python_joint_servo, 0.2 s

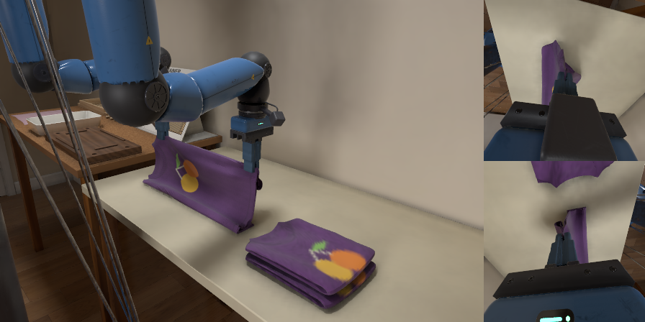R joints -10 -3 102 0 -99 -79, 415 -160 908, 0 0 -100, -100 2 0, 4. L joints 0 -3 102 0 -99 89, 418 215 907, 0 0 -100, 100 -2 0, 4. Torso joints 817. Base. Camera -163 -684 1199, 68 65 -34, 70 -72 1
right.servo_j([-0.167, -0.048, 1.779, -0.002, -1.728, -1.387])
right.gripper.move(0.004)
left.servo_j([-0.001, -0.051, 1.779, 0.001, -1.725, 1.555])
left.gripper.move(0.004)
torso.move(0.817)
base.move(0.000, 0.000, 0.000)

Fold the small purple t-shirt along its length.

right.servo_j([-0.179, -0.092, 1.861, -0.002, -1.769, -1.375])
left.servo_j([0.001, -0.096, 1.862, 0.001, -1.766, 1.553])
